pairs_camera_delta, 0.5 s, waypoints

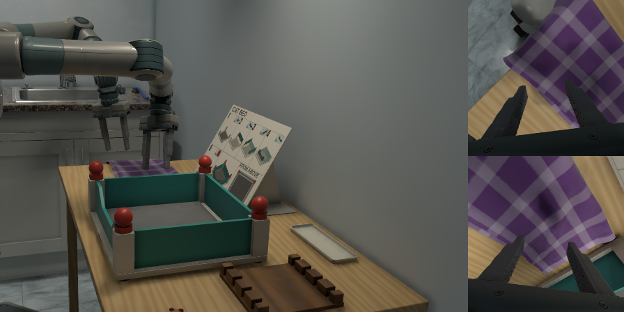R -257 31 1773, -5 99 -16, 88 -3 -47, 73. L -430 -34 1990, 10 95 30, 97 -2 -24, 65. Base. Camera 565, 5 -97 -25

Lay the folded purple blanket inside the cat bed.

R: position x=+19 y=-22 z=+78 rotation rx=+8.5 ry=+21.8 rz=+4.3 grip=+9 | L: position x=+24 y=+11 z=-49 rotation rx=+1.7 ry=+19.3 rz=+6.6 grip=+8 | base forward=+0 left=+0 turn_left=+0.0
